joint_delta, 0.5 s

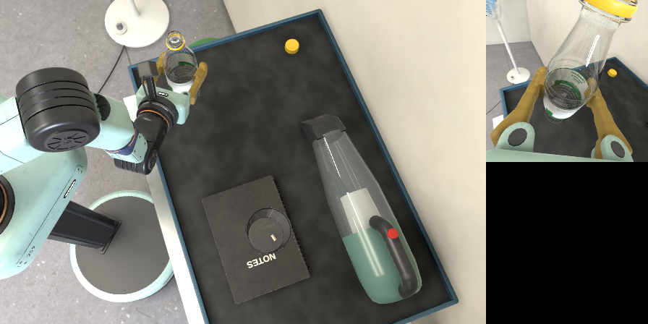R joints -47 62 117 -55 -68 3, 185 379 1072, -18 91 -37, 98 18 -4, 59. Torso joints 919. Camera 449 81 1750, -11 25 -96, 90 43 1

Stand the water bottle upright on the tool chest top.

R498525485505494467537
